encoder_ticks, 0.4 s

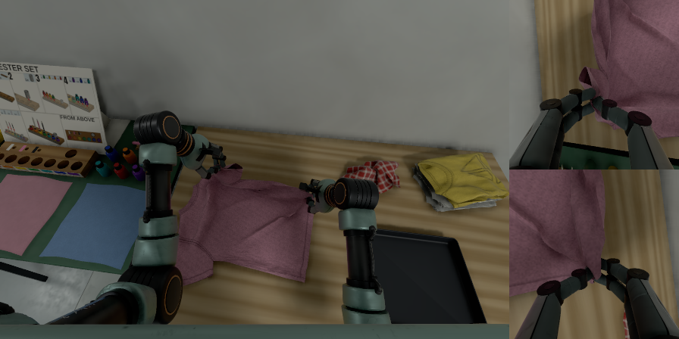R joints -5 -6 114 6 -81 11, 490 -170 859, 46 19 -87, 87 -26 41, 0, tips 0 -6 142, 12 7 145, -12 5 144. L joints 18 -8 103 16 -105 -13, 543 105 947, 25 -40 -88, -89 27 -38, 0, tips 0 6 143, 12 -6 145, -12 -5 144. Torso joints 760. Base. Head 0 54. Camera 126 0 1512, 58 0 -81, 0 -100 0
1989,1977,3346,2112,1123,2174,0,0,-6,142,12,7,145,-12,5,144,2252,1955,3223,2227,859,1901,0,0,6,143,12,-6,145,-12,-5,144,760,0,0,2048,2047,2666

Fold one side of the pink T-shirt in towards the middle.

1959,1984,3362,2134,1170,2156,0,0,13,131,12,-9,137,-12,-10,136,2177,1987,3298,2281,887,1891,0,0,-13,131,12,10,136,-12,9,137,760,0,0,2048,2047,2665
